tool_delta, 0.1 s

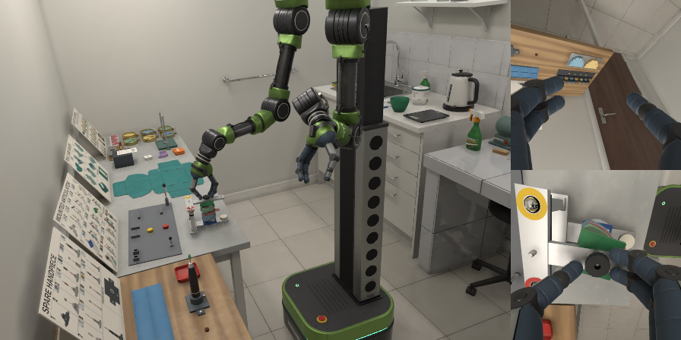R -267 764 1533, 1 100 1, 88 -2 48, 28, tips 0 -23 145, 12 22 147, -12 22 147. L 126 477 1025, -23 79 -57, 65 -31 -69, 67, tips 0 42 145, 12 -42 147, -12 -41 147. Base. Camera 1705, -3 40 92, 100 8 0

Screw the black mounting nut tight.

R501500501500499504491t500505500i500495500m500495500 L500500500500500500501t500500500i500500500m500500500 B500500500
